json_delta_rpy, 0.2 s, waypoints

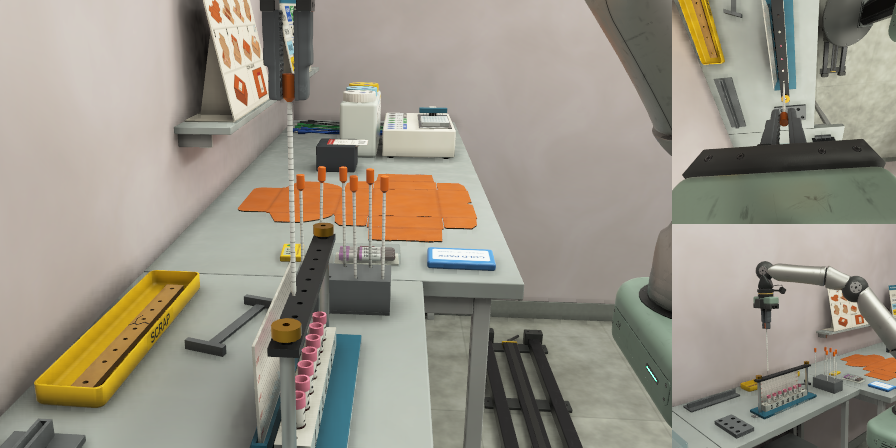R 550 292 378, 0 1 -100, -100 0 0, 11. Camera 451 895 442, 9 -95 -30, -100 -9 0

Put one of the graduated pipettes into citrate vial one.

{"arm": {"position": {"x": -1.0, "y": -0.1, "z": -13.0}, "grip": 0.09}}
